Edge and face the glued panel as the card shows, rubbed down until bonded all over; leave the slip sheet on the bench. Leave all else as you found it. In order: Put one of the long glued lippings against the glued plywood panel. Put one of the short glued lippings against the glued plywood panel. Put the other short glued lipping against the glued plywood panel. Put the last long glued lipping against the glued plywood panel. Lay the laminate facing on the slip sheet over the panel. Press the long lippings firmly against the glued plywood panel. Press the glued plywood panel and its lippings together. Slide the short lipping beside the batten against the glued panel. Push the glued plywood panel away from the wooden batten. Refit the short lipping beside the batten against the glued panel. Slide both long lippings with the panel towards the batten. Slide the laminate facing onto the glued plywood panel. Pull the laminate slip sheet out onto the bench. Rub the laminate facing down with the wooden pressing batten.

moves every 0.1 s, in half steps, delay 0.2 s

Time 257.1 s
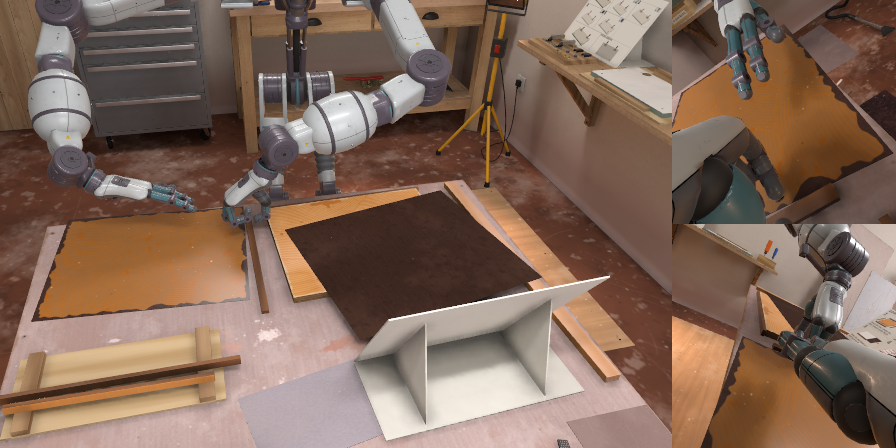C535 R377721567528596507596473493035t573628592i538677620m506689625e316610648 L444720564514599502596486526010t524465633i527423632m509446592e561637616

R484498495 L454448452499512514500
R494500497 L452450448499512514500
L462460459499510512500
L478474476499506507500
L490488490
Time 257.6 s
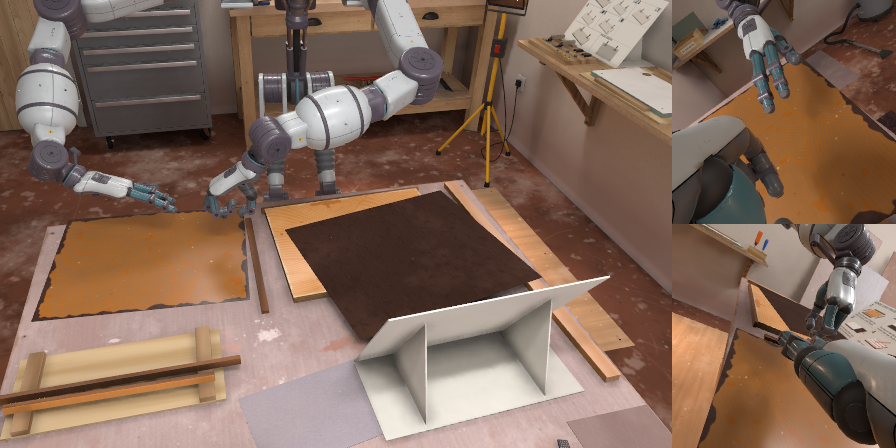C535 R369719566527596506596474490035t573628592i538677620m506689625e315609650 L432707552502600500599498516012t524464633i526419635m509446592e552636613

hold
hold
hold
hold
hold
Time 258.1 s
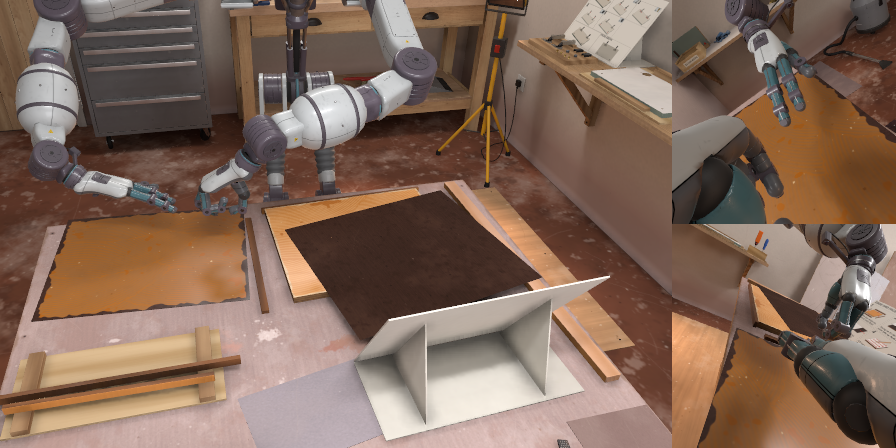C535 R369719566526596506596474490035t573628592i538677620m506689625e315609650 L431706551501600500599499515012t524465633i526419635m509446592e551635612

R498500501
R496500500
R495502498
hold
R500500500
hold
B501500501
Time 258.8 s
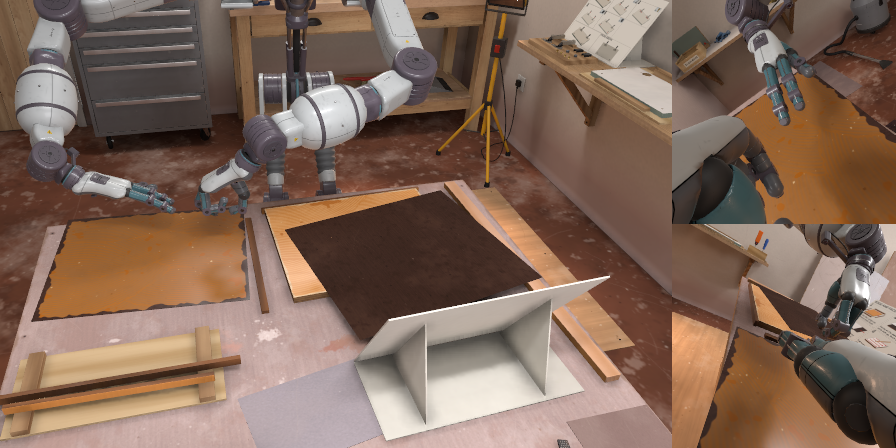C535 R369720566526596506596474490035t573628592i538677620m506689625e315609650 L431706551501600500599499515012t524465633i526419635m509446592e551635612

B505496507
B514489520
B526482535
B535476547
B541472554
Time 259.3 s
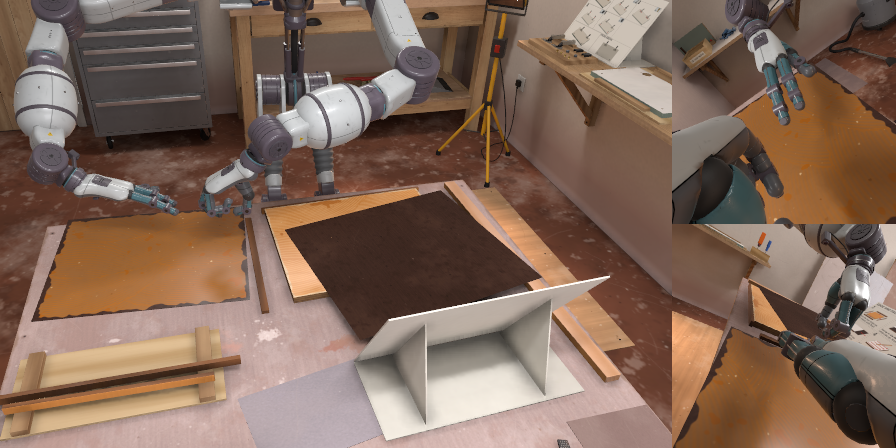C535 R377719551526596507597474497035t573628592i538677620m506689625e316609635 L440704541501600499597499523012t524465633i526419635m509446592e554635611

B543471556
B541473553
B534477546
B525482535
B515489521
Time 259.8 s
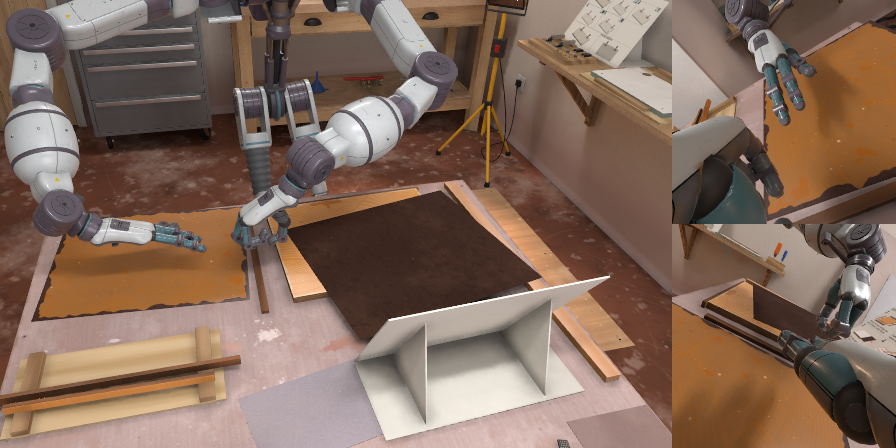C535 R402720511524596513595474515035t573628592i538677620m506689625e327609582 L466706513501600500591499541012t524465633i526419635m509446592e564635605

hold
hold
hold
hold
hold
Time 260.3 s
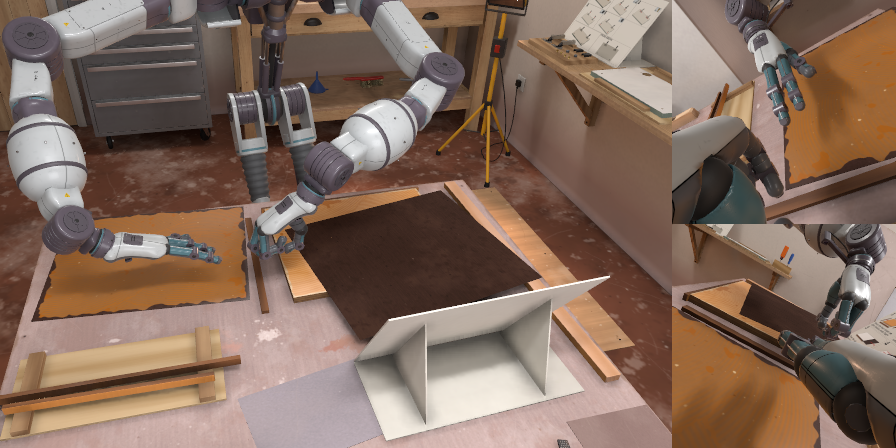C535 R405719508524596513595474518035t573628592i538677620m506689625e330609573 L469705512501600500590500543012t524465633i526419635m509446592e566635605

hold
hold
hold
hold
hold
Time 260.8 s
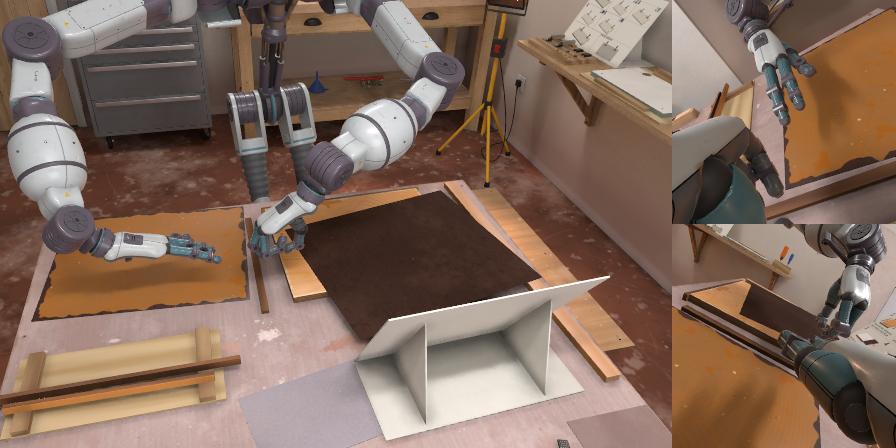C535 R405719508524596513595474518035t573628592i538677620m506689625e330609573 L469705511501600500590499543012t524465633i526419635m509446592e566635605

R509510491501500497500 L497504490500502500500
R522522482 L494510480500504500500
R539536470502502495500 L489518467499508503500
R549546460501502493500 L486524453499512503500
R546548464501502493500 L481528440499514503500
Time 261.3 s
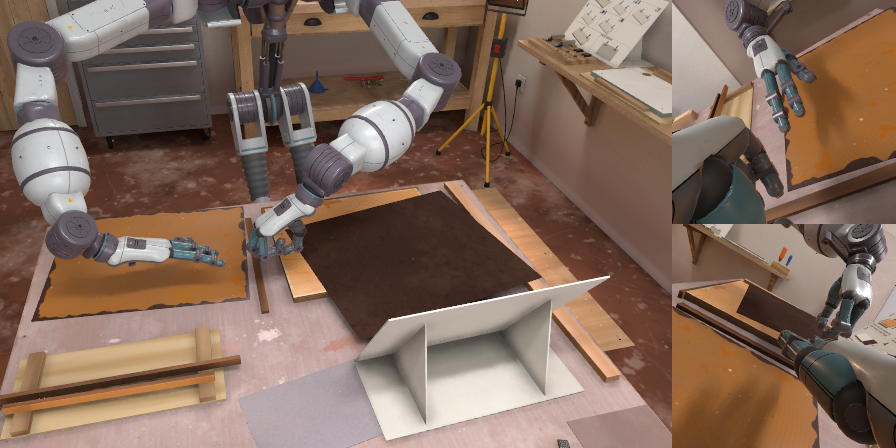C535 R410723504526595514594472517035t573628592i538677620m506689625e335613569 L468707507500600500592500540012t524465633i526419635m509446592e562637603

R538540473500502496500 L478530430496514502500
R525530487 L480532436496514502500
R516522496499500498500 L482530449496512502500e411492468
R511518499 L487528464496508500500e432482475
R512518498 L494524476496506500500e451490485
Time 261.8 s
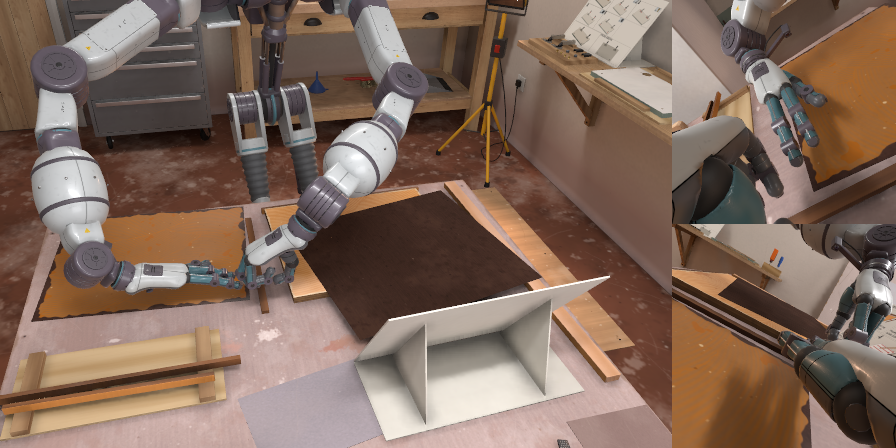C535 R419733498531594515593467516035t573628592i538677620m506689625e346623563 L463716491496600499596504527012t524465633i526419635m509446592e537639594

R515516499 L498520488
R511516499 L501518497
R506512499 L500510500
R504508500 L500508500
R503504501
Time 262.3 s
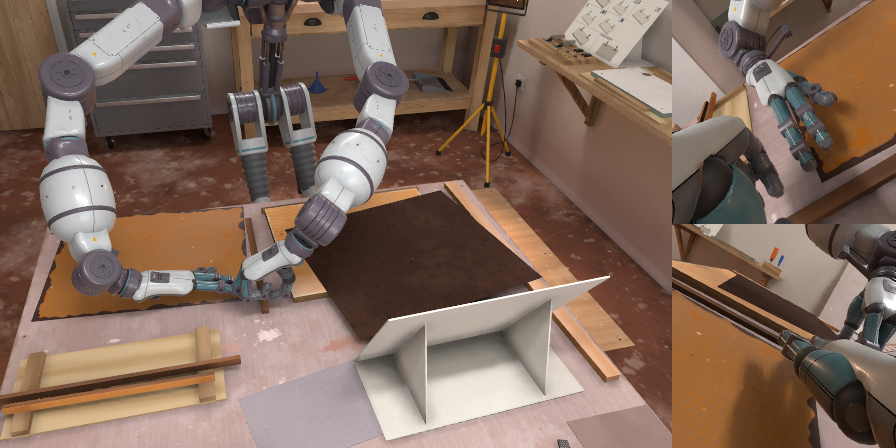C535 R422738498531594514593467516035t573628592i538677620m506689625e350626562 L462721488496600497597504525012t524465633i526419635m509446592e529638592

hold
hold
hold
L500504500
R502502499 L500508500
R504506500 L500512500
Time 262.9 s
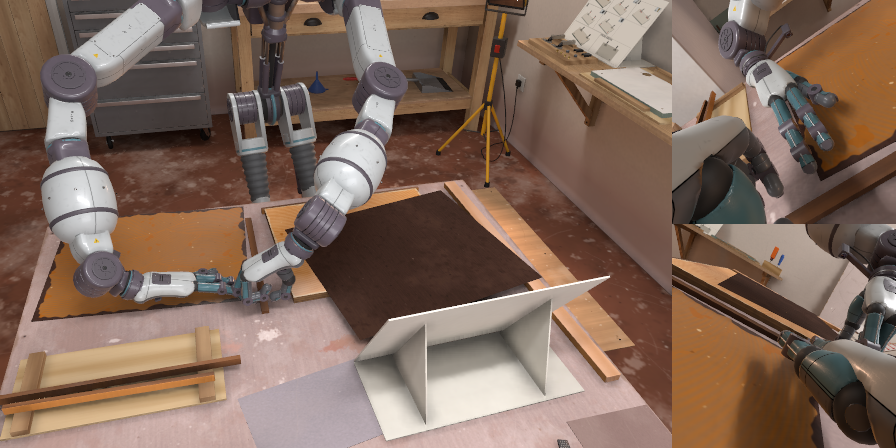C535 R423738498531594514593467516035t573628592i538677620m506689625e350627562 L462722488496600497597504525012t524465633i526419635m509446592e529639593

R504506500 L500516500
R504506498 L500518500
R504506498 L500516500
R504506500 L500512500
R504506500 L498510501
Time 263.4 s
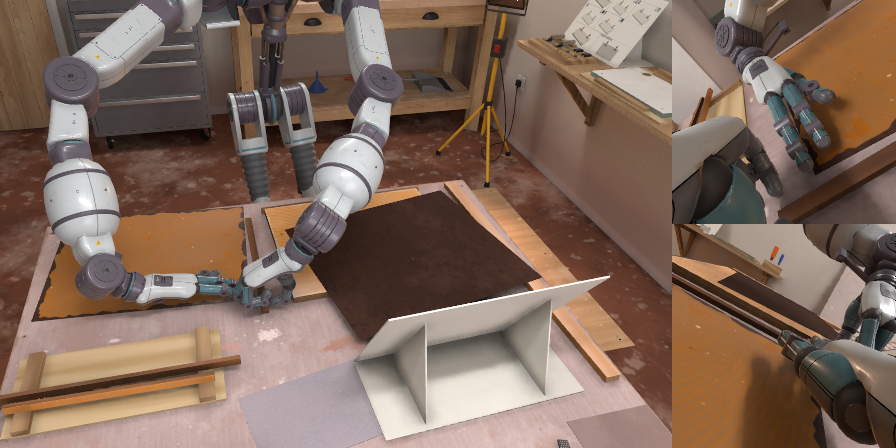C535 R424740498531594514593467516035t573628592i538677620m506689625e351628561 L462726488496600497597504525012t524465633i526419635m509446592e526640593

R504506500 L500508500
R504506500 L500508500
R504504500 L500506500
R502504499 L500506500
R502502499 L500504500
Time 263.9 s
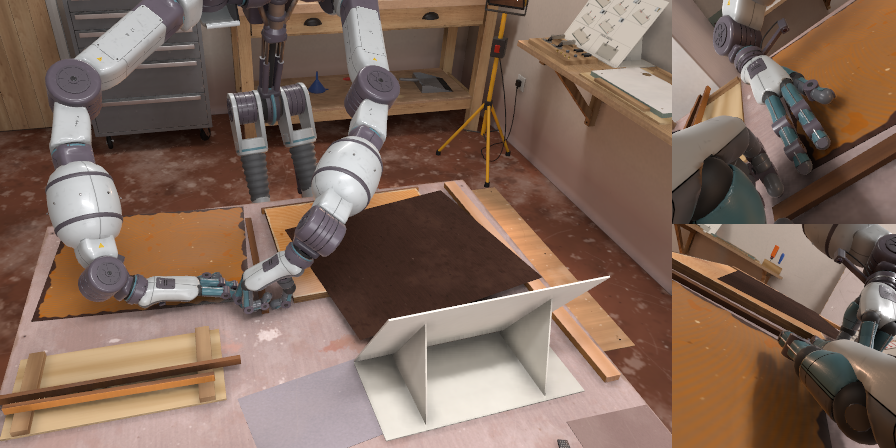C535 R425741498531594514593467516035t573628592i538677620m506689625e352629561 L462728488496600497597504525012t524465633i526419635m509446592e524641593

L500504500
hold
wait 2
R503500501 Lt500497500i500503500
R508500502 Lt500495500i500505500
R510500502m500500501
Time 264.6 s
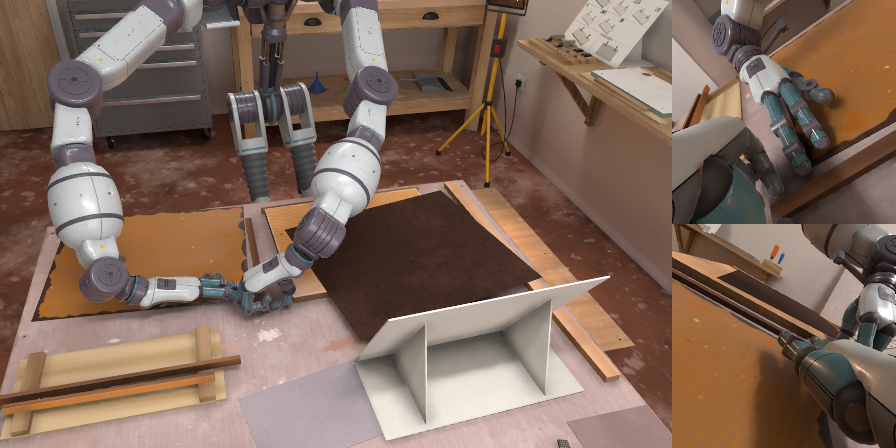C535 R425742498531594514593467516035t573628592i538677620m506690625e353629561 L462729488496600497597504525011t524464633i526419635m509446592e523641593

R510500502 Li500505500
R510500502 Lt500504500i500505500
R511500503m500499500 Li500505500
R508502502 Lt500499499i500502499
R508502502m500501499 Lt501490497i501507496m500500497
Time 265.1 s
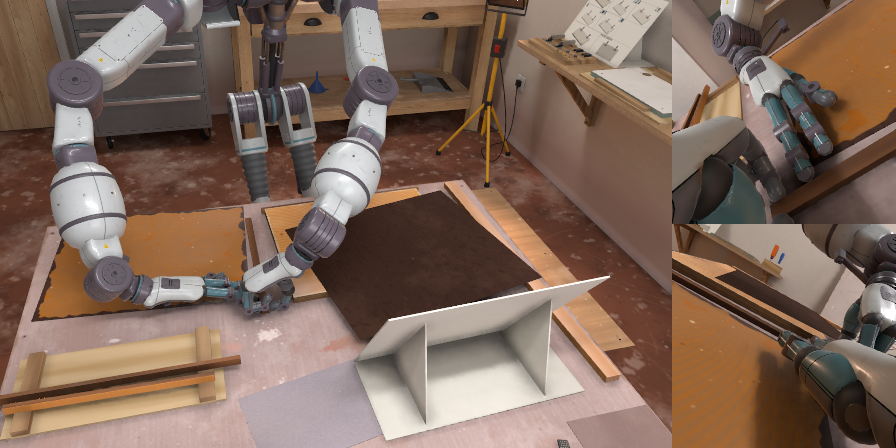C535 R428742498531594514593467516035t573628592i538677620m506690626e353629561 L462729488496600497597504525006t524462633i527426636m509446592e523641593

Rm500501500 Lt502484493i503512492m500501496
Lt502485493i503514492
Rm500502498 Lt502484493i503515492m500500496
Rm500502497 Lm500500496
Li502516492m500500496
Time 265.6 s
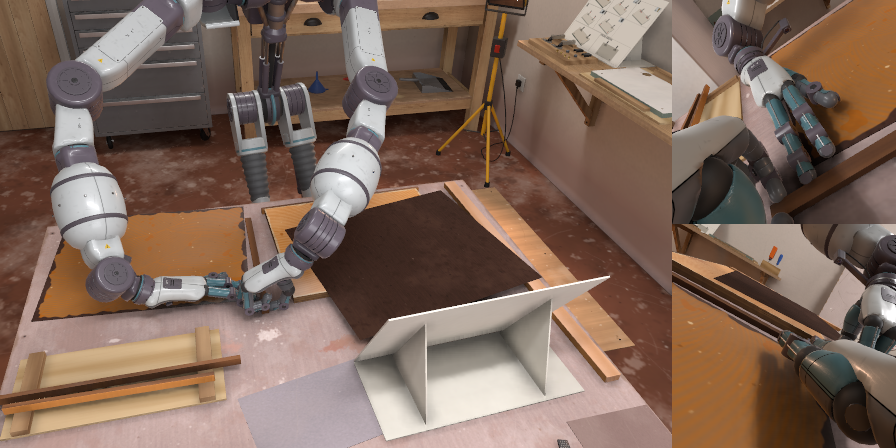C535 R428742498532594514593466515034t573628592i538677620m506689628e353630561 L462729488496600497597504525002t525460632i528427635m509447588e523641593

Rm500501498 Lm500500496
Rm500503496
Rm500503495 Lm500500496
Rm500504494
R507502501m500504493 L502500499
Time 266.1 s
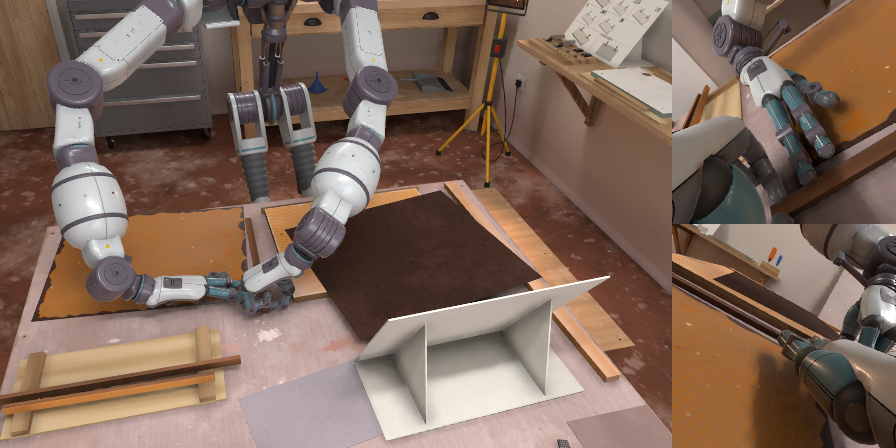C535 R429741498532594514593466515034t573628592i538677620m506687629e353630561 L462729488496600497597504525002t524460633i527427635m509446582e523641593

R511500503m500504493 L502498499m500498498
R514500504m500504492 L503496501
R516500505m500506490 L503496501
R521500505m500506489
R521500505m500505490 L503496501500500500500
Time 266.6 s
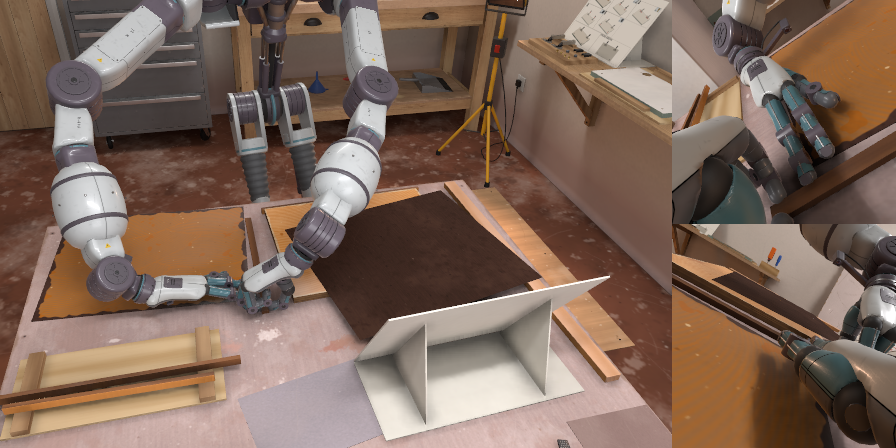C535 R429741499533593514593465515033t573628592i538677620m507687629e352630561 L462729488497600497597504525003t524460633i527427636m509445579e524642593

R523498506m499508489
R524498507
Rm499512487
Rm499511489
Rm499511489
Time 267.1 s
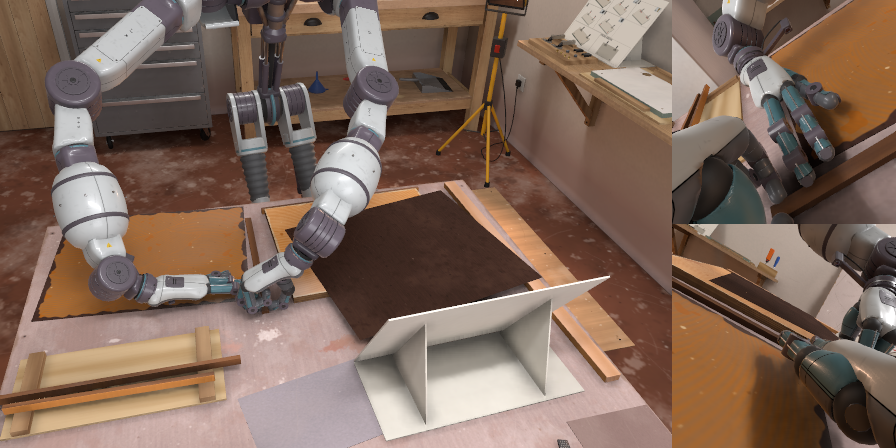C535 R430740499534593514592464514031t573628592i538677620m507683628e352629561 L462728488497600498597504525003t524460633i527428636m509444579e524641593

Rm500499504
Rm500497507
Rm500497506
Rm500497506
Rm500496505
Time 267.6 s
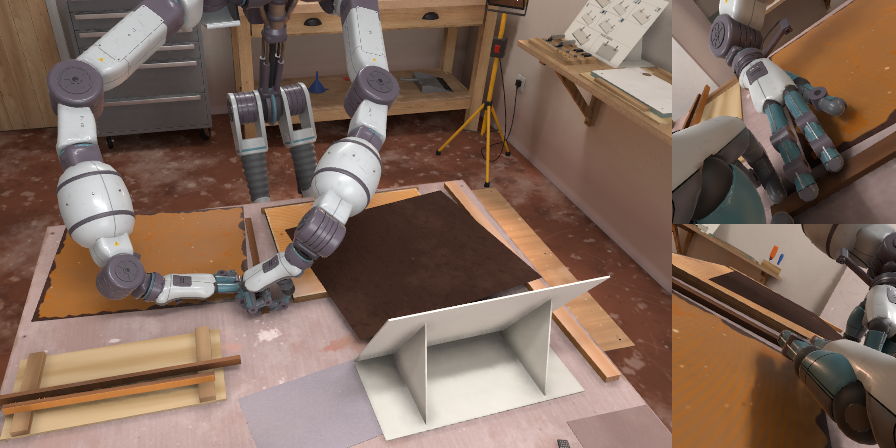C535 R433741499531594514593467516037t573628592i538678619m506693621e353629560 L462728488497600498597504525003t524459633i527427636m509444579e524641593

Rm500496505
R499502503m500496505
Rm500496505
hold
Rm501497504
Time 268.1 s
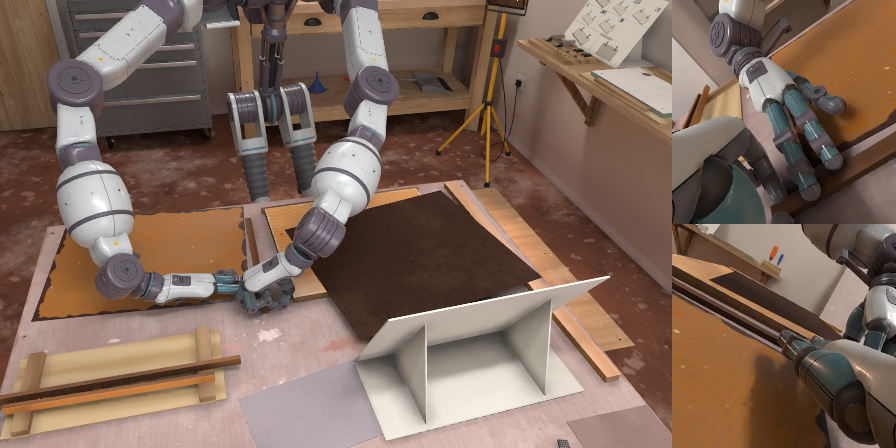C535 R433740500531594514593467516036t573628592i538677619m506692623e353629560 L462728488497600498597504525003t524459633i527427636m509444579e524641593

Rm501496504
R498502501m501495506
R497500499m501494506
R496496500499500503500
R493494499m501494506 L502498499
R490490498 L502500499
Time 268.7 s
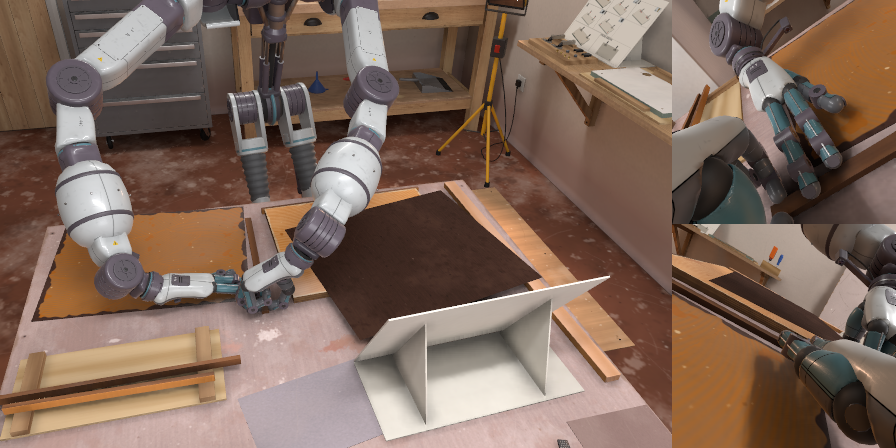C535 R433740499531594514593466516035t573628592i538677619m507690625e352628560 L462728488497600498597504525003t524459633i527427636m509444579e524641593

R488488499
R484482504
R477478508m499502499e476474506 L502502499
R473472512m499504497 Li504517489
R472470515m499503497
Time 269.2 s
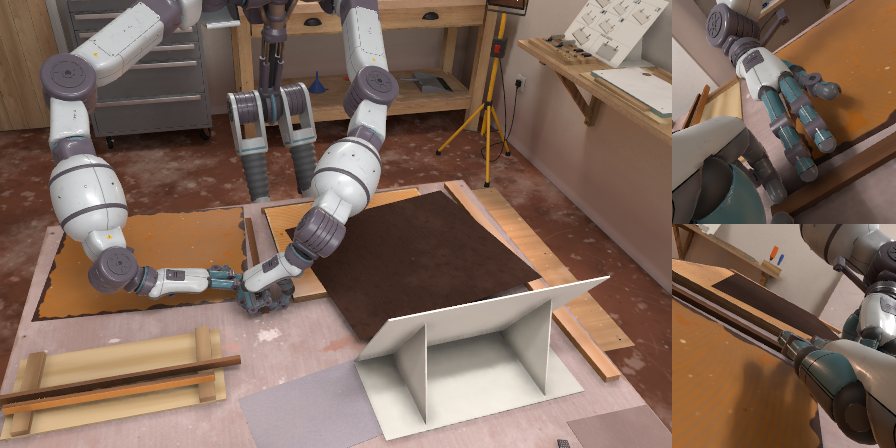C535 R428736500530594514593468516033t573628592i538677619m507686629e348624562 L462728488497600498597504525003t524459633i527427636m509444579e523641593

R481468519501500502500m500501498
R500468521497500504500m500501498
R520468521497500506500m500501499
R539470522498498508500
R551470523496498509500 L500502500
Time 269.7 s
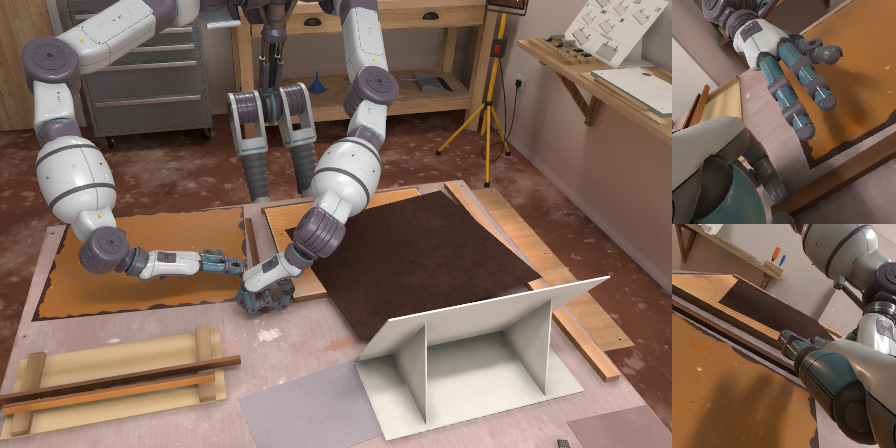C535 R426727505528595512594471516035t573628592i538677619m506690625e340616565 L462728488497600497597504525003t524459633i527427636m509444579e524642593

R553470524494500510500
R553470524494500510500
R554468525496498509500
R554470525496498509500
R553470524496500509500e512466484
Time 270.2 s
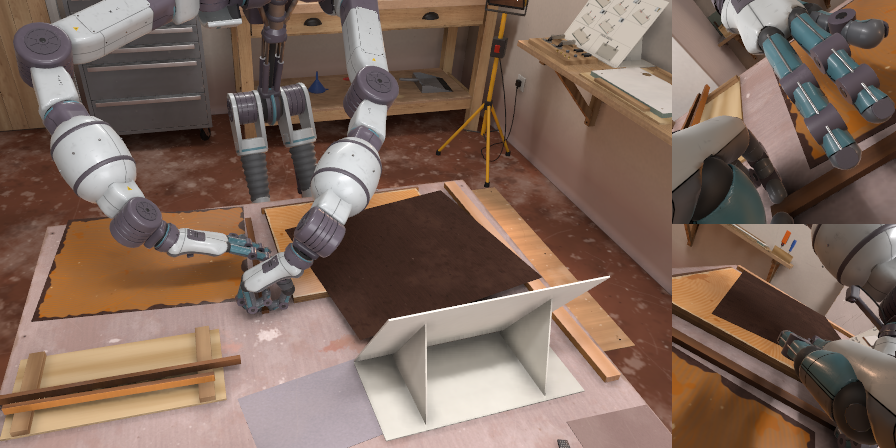C535 R441718513517598507597482519035t573628592i538677619m506690626e339609564 L462728488497600497597504525003t524459633i527427636m509444579e523642593

R552470522495500507500e514468484
R550470521495498507500
R540478520497498506500
R529484512497500504500
R515492508499500503500
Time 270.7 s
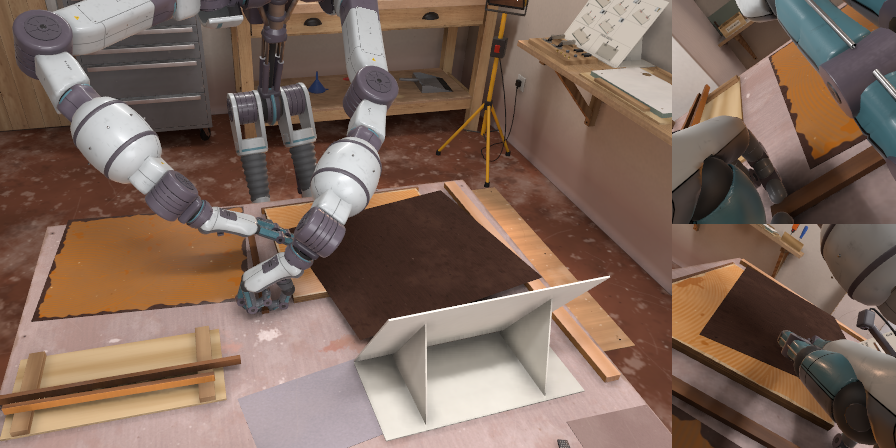C535 R453712518509600502598490520035t573628592i538677619m506690626e342602560 L462728488497600498597504525003t524459633i527427636m509444579e523641593

hold
hold
hold
Rt504498501i499498502m500498501
Rt520481511i494488513m499472521
Rt526448533i489477521m499414526
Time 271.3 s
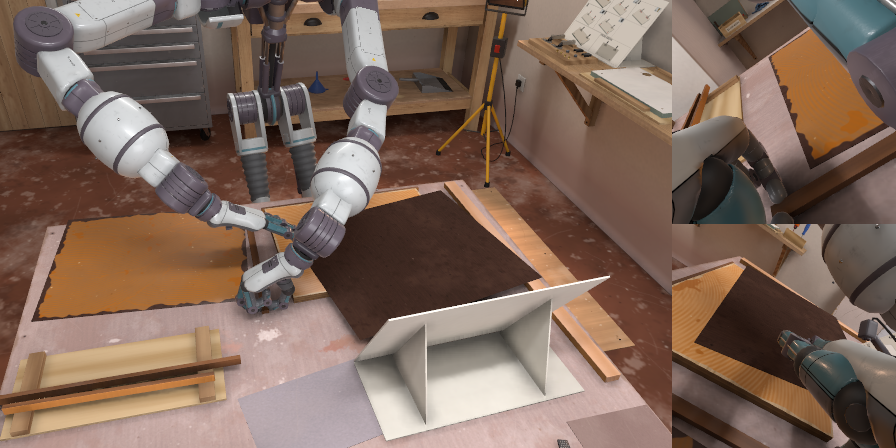C535 R454711519509600502598491520035t574628592i537677620m506689626e343601560 L462728488497600497597504525003t524459633i527427636m509444579e523641593

Rt505413552i488458529m501377487
Rt456392552i490468520m503399451
Rt430408531i494481510m502451447
Rt443444509i498490504
Rt467474497m501497491
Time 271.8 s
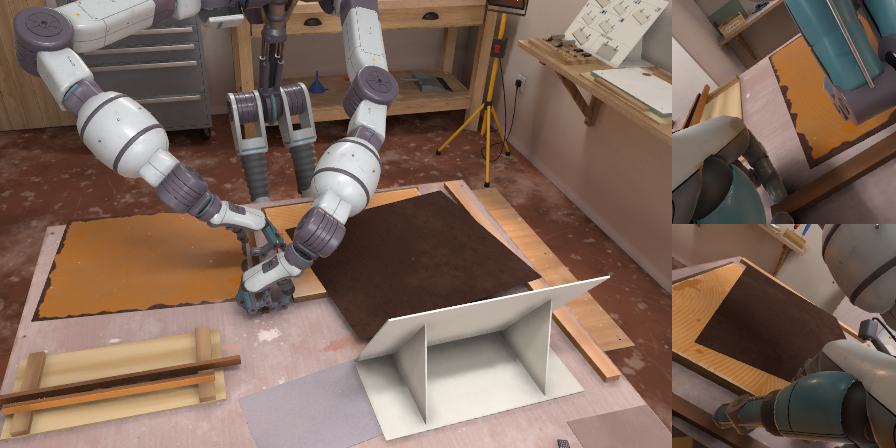C535 R454711519509600502598491520071t544503656i522635651m508555601e343601560 L462728488497600497597504525003t524459633i527427636m509444579e523641593

Rt487489497m501500494
R501502497t492502500i500495502
R503506496t496509501i499493502m500501497
R505510493t498513501i499491502
R507514487t499511500i499490501
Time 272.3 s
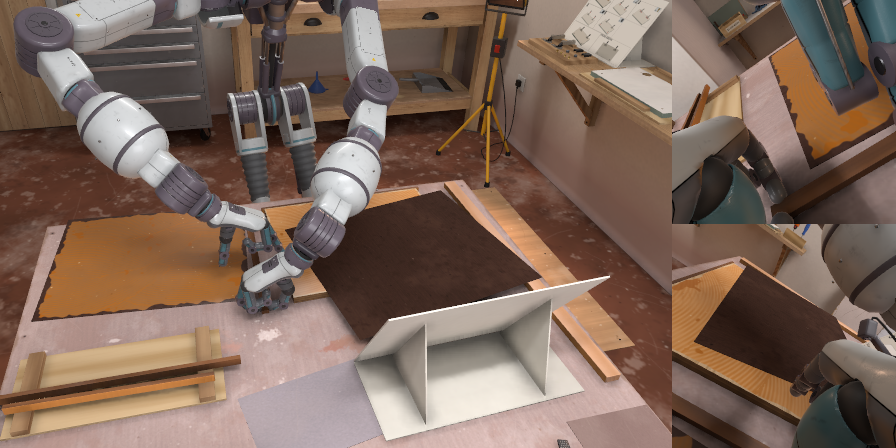C535 R454712518509600502598491520074t522495654i521625654m509555593e344601559 L462728488497600497597504525003t524459633i527427636m509444579e523641593

R508518485t500509499i500490500
R508520485t500509499i500490499
R510518485t500509499i500490499
R509520484t500509495i500490498
R508520485t502511487i501490492
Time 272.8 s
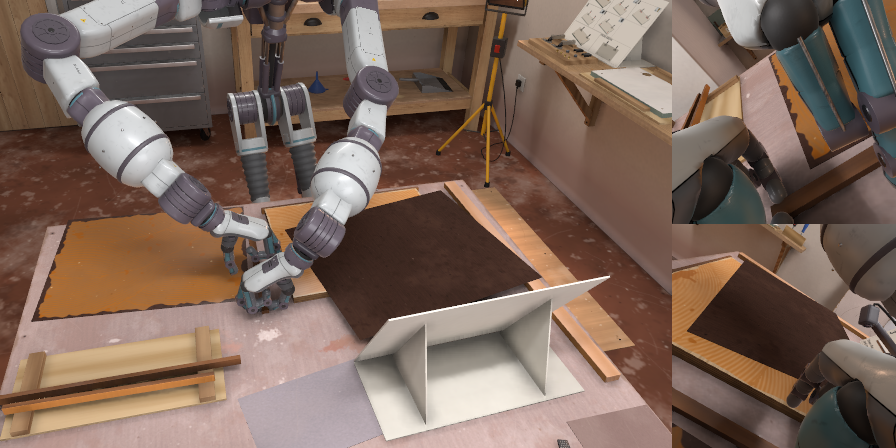C535 R457716515509600502598491520053t521509653i521609654m509555593e348604557 L462728488497600497597504525003t524459633i527427636m509444579e523641593

R508518485t502511482i502490487
R507516487t502507487i503491484
R506516490t501506492i503491488
R503516494t501507497i502491494
R501514497t500507498i501490498
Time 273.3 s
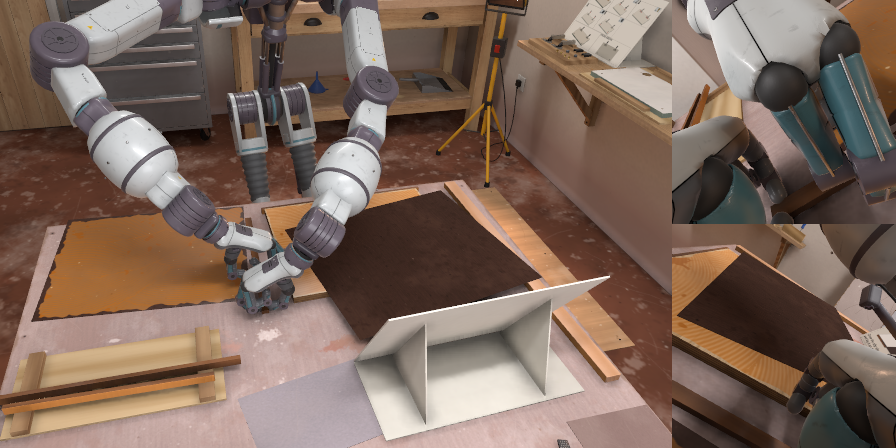C535 R459721511509600502598491520027t524525634i525591636m509555593e352608555 L462728488497600497597504525003t524459633i527427636m509444579e523641593

R500512500t500508499i501495500
R501510502i501495500
R500510500t500501500
R500510500t500500501i500498500
R500510500t500501500
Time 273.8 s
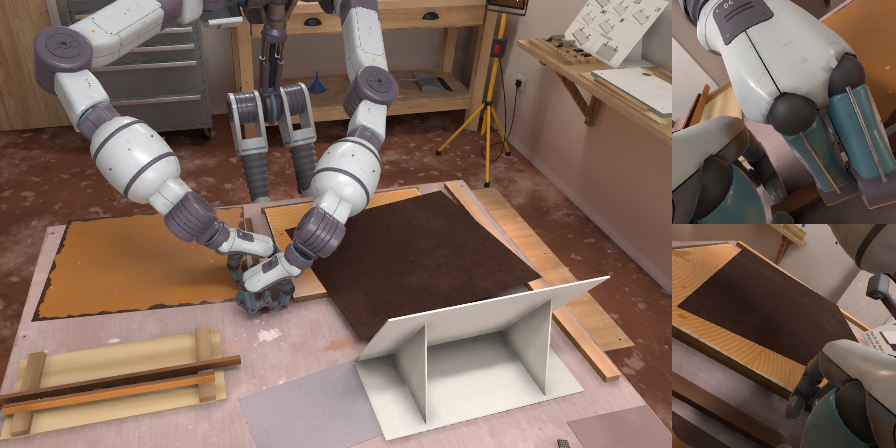C535 R459724511509600502598491520015t524533633i526582635m509555593e353609554 L462728488497600497597504525003t524459633i527427636m509444579e523641593

R499512498t500500499i500499500
R499512498t500503498i500495498m500500497
R500510500t499500500i499500500m500499500
R500508500t500503500i500498500m500500499
R500508500t500501501i500502501m500500501
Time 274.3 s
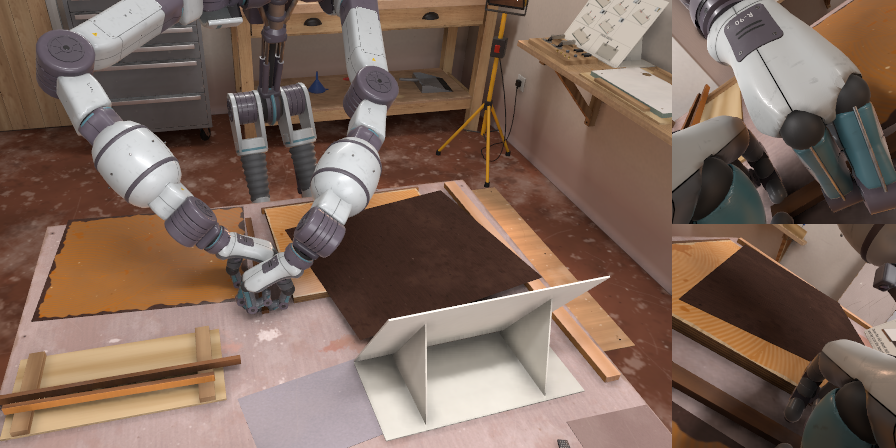C535 R459727511509600502598491520012t524535632i526579634m509554592e354611554 L462728488497600497597504525003t524459633i527427636m509444579e523641593

Rm500500501
Rm500500501
hold
hold
R504500500499500498500
R507500501500500496500 L502500499
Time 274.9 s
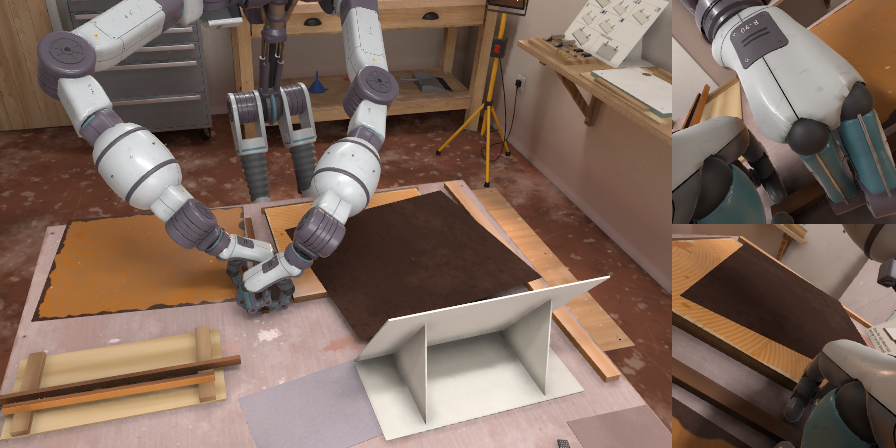C535 R459728511509600502598491520011t524536633i526580635m509554593e354612554 L462728488497600497597504525003t524459633i527427636m509444579e523641593

R508500502502500495500
R508500502502500495500
R511500503502500495500
R510498502501500493500 L503500501
R511500503501500493500
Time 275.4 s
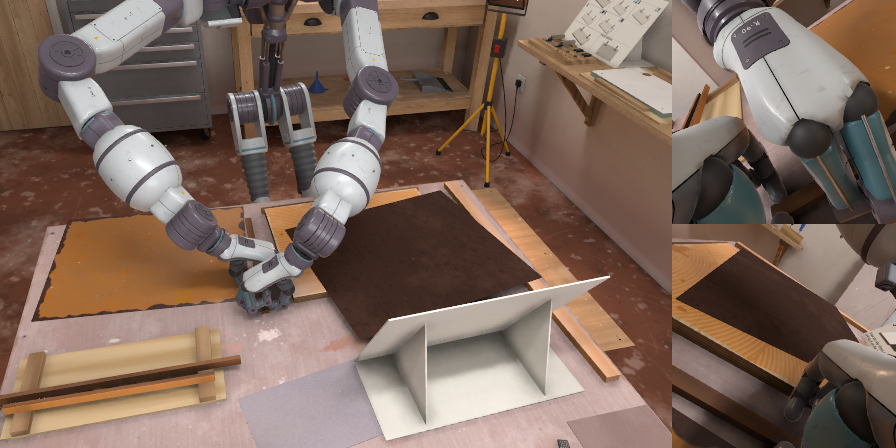C535 R461728511513599503597487520012t524535634i526581635m509554593e354614555 L462728488497600497597504525003t524459633i527427636m509444579e523641593

R514500504502500495500
R516500505502500495500
R519502506501500493500t500503498
R522504507502498492500t500504497
R523504508503498494500t500506496 L503498501
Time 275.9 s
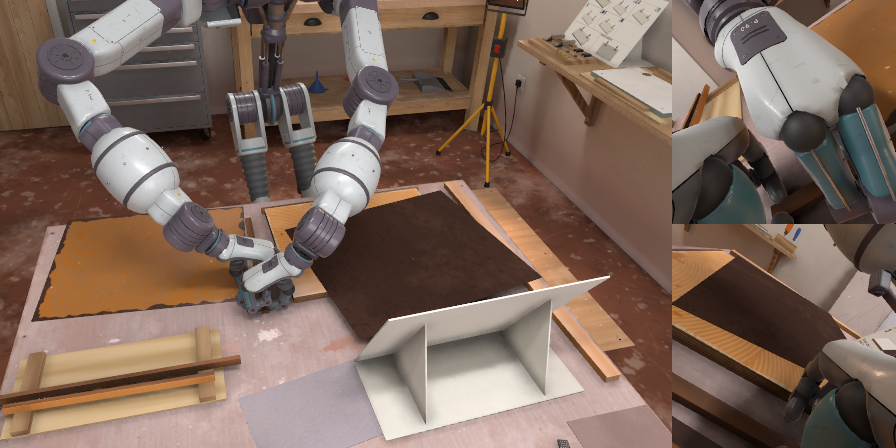C535 R462727511519598503596480519016t524531635i526581635m509554593e352616556 L462728488497600497597504525003t524459633i527427636m509444579e524641593

Rt500507496
R523504508t500509496
Rt500510496
hold
Rt500512495 Lt502485494
R527502508500498496500t500513494
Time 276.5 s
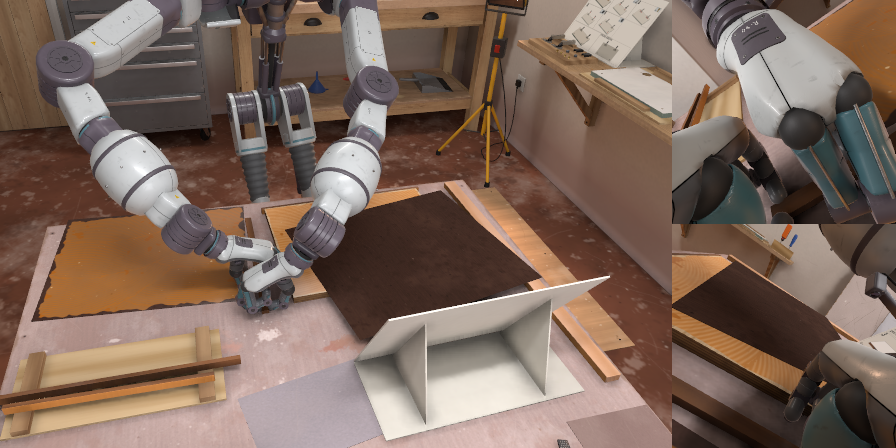C535 R462727512521598504596479519017t524530635i526581635m509554593e352617557 L462728488497600498597504525003t524459633i527427636m509444579e524642593

R530502509t500514494
R534502509502500495500t500515493 L505496502
R538500512t500516493 L507496501
R541500512502498495500 L507496501
R543500513502496495500t499516494 L507494501
Rt499517494
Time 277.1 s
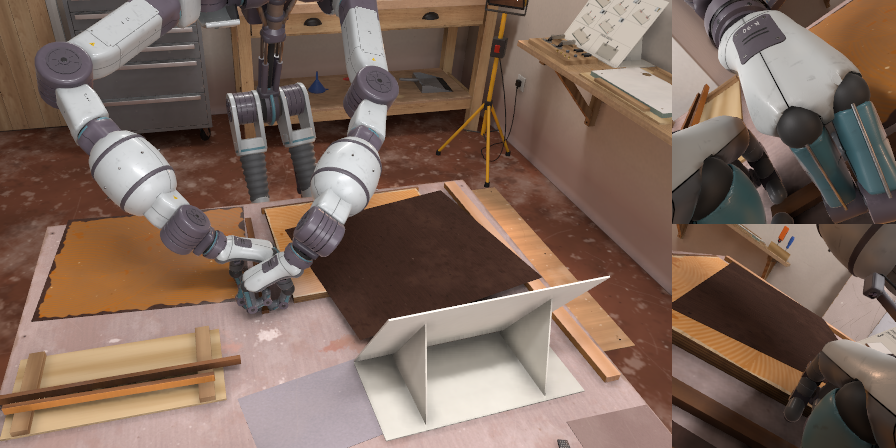C535 R463726511523597504596477518018t525529635i526581635m509554593e352618557 L462728488497600498597503525003t524459633i527427636m509444579e524642593

hold
Rt499519494
Rt498519494
R538506512502498495500t498519495
R541504512t498519495 L510494502
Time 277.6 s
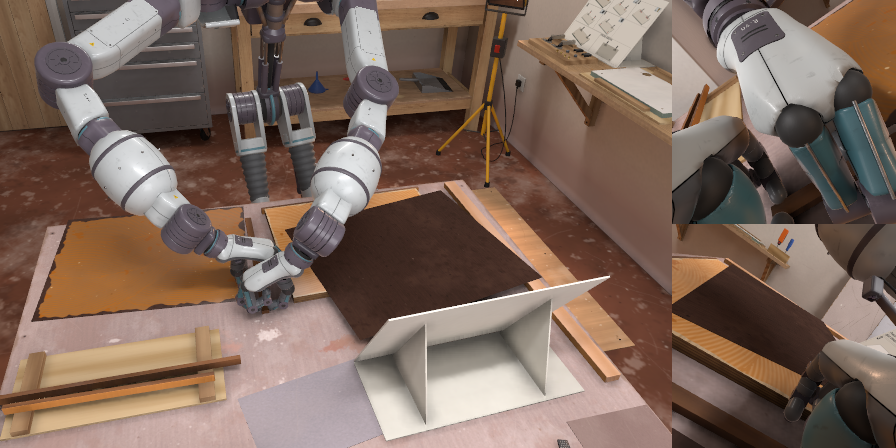C535 R463726512523597504595476519021t524526637i526581635m509554593e352618557 L462728488497600498597503525003t524459634i527427636m509444579e524641593

R545504512 L513492502
R548504513503496494500
R548504513502496492500 L513492502
L512492501
R545508512t498524493
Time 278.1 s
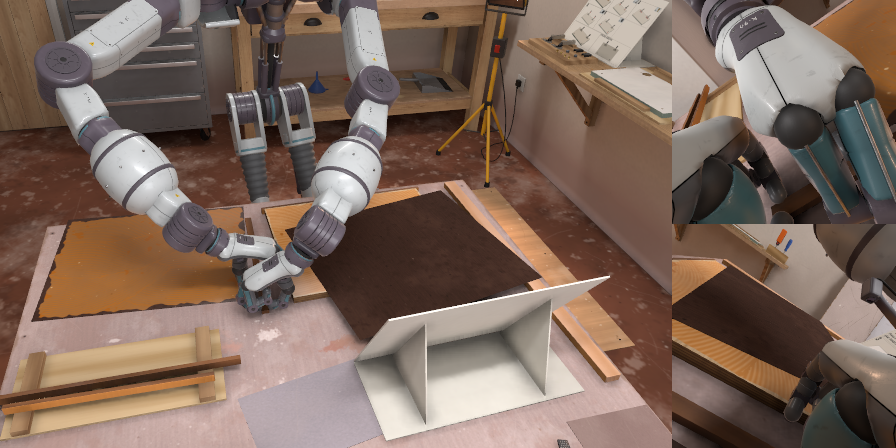C535 R465725512524597505595475518026t524521639i526581635m509554593e352618557 L462728488497600498597503525002t524458634i527426637m509444579e526642593

Rt498525493
R542508511
Li504518487
Rt498527493
hold
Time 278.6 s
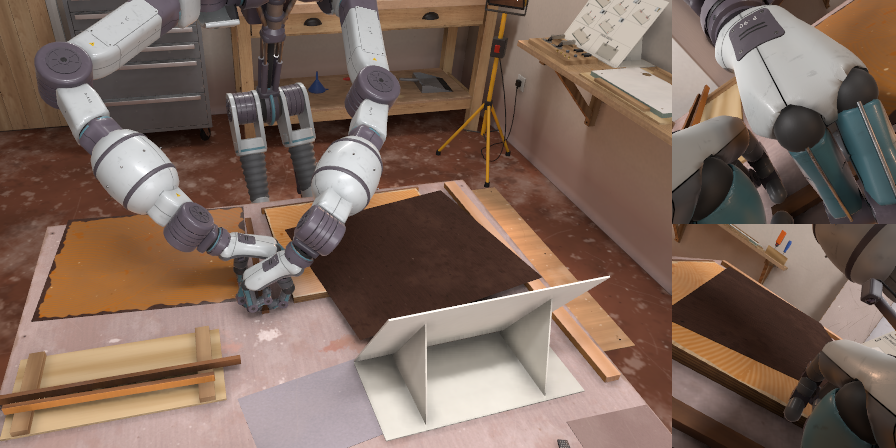C535 R465725512524597504595475518029t523518638i526581635m509554593e352618557 L462728488497600498597503525002t524458634i526426637m509444579e526642593

hold
hold
Rt498528492
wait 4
Rt498528493
hold
hold
Rt498529492
Rt498529493
Rt498529492
Rt498529493
Rt498529492
Rt498529493
Rt498529492
Rt498529493
Rt498530492
R540504508t498530493
R540500508t498530492
R542496507 L513492500
R541492505
Rt498531492
hold
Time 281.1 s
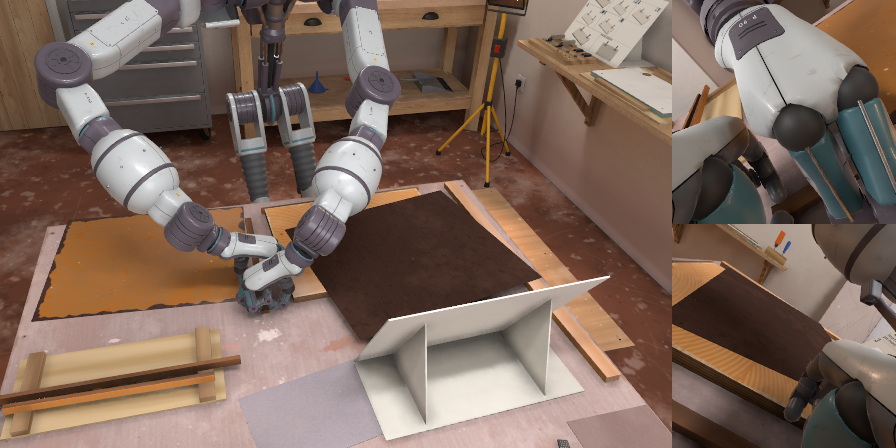C535 R466724512525597505595475518030t523517640i526581635m509554593e352618557 L462728488497600498597503525002t524458634i527426637m509444579e526642593

hold
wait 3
R538494507 L512492498
R538492507t497533491
R538488507
R538486507 L513492500
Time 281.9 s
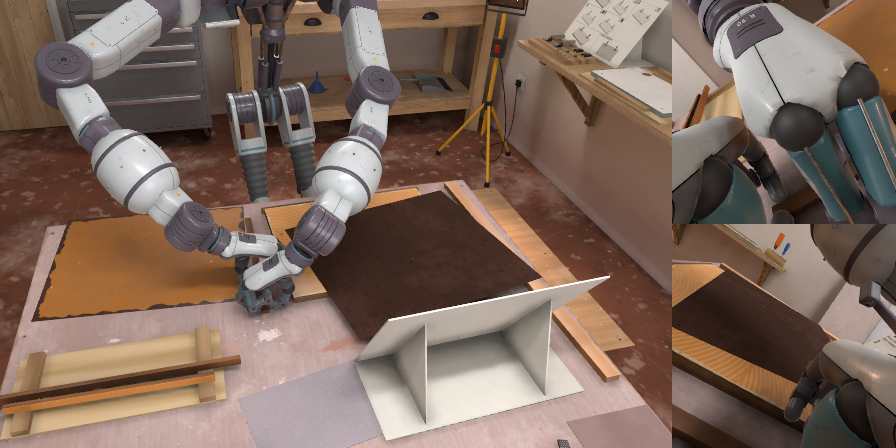C535 R466723513525597505595474518032t523515640i526581635m509554593e352618557 L462727488497600498597503525002t525457634i527426637m509444579e526641593

R537488505
R537490505t498535490
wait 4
Rt498536490
Rt499536490
hold
hold
hold
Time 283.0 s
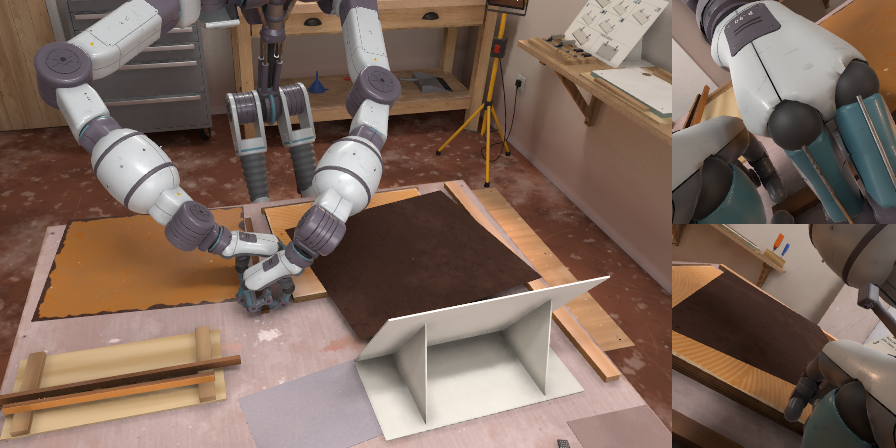C535 R466723512525597505595474518033t523514641i526581635m509554593e352618557 L462727488497600498597503525002t524458634i526426637m509444579e526641593

hold
Rt500536490 Lt501488493i504519486
hold
hold
hold
Rt500536490
hold
Rt501536490
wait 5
Rt501537490
L515490499500498500500t500494497i502510494
L519490501500498496500t499500500i500501500
R538490507 L523492501501498493500t500501500i500499500
Rt502537490 L524494503502500495500
R537490505 L523500501502500495500t500503500i500502498
R537490505 L523502501502498492500t500503500i500504498
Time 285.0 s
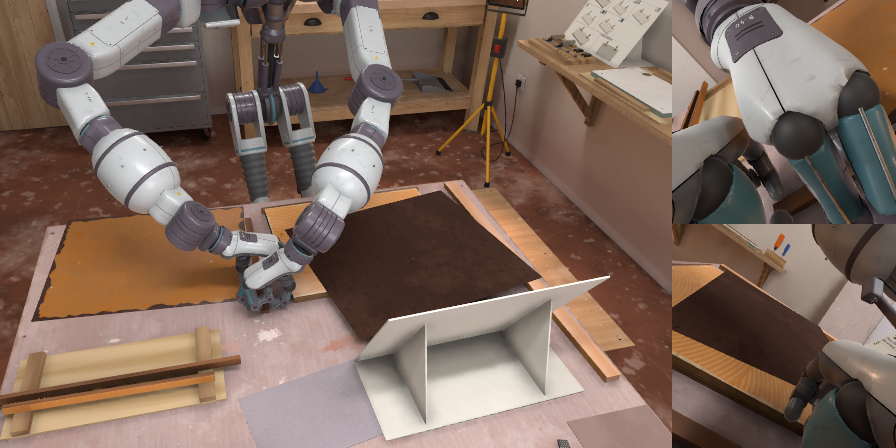C535 R467723512525597505595474518034t524513641i526581635m509554593e352618557 L464726489501600499597499525005t524458633i526420639m509444579e527640593

L524502503502498492500t500506500i500502497m500500501
R537490505 L526502502502498492500t500506500i500501496m500501506
R539490504 L528502501502498492500i501504495m500502509e504486495
L528502501502498492500t500502500i501507495m500502509e506484494
L528502501502498492500i502511495m500500507e505488497
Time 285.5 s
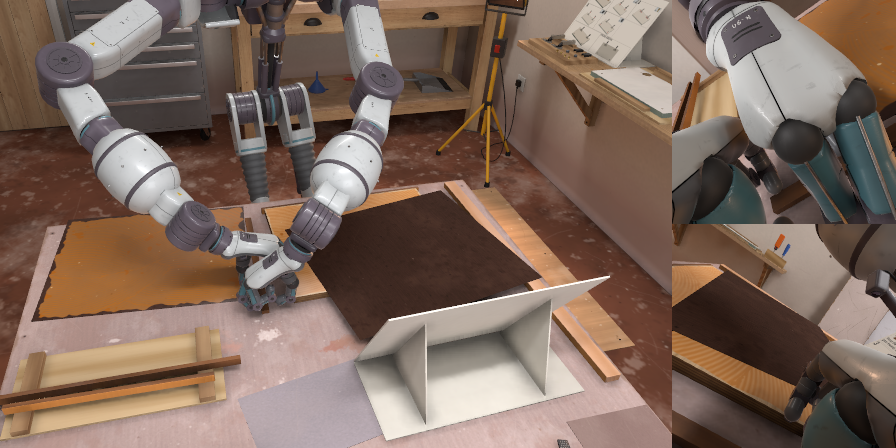C535 R467723512525597505595474518034t525513641i526581635m509554593e353618557 L466726489508600501596492526015t524464633i525411637m509446584e528638592

R540490506 L530502502502498492500i502514495m500499505
L530504502501498493500i502516494
Li503519494
Rt501539489 Li503521493m500500501
Li504523492
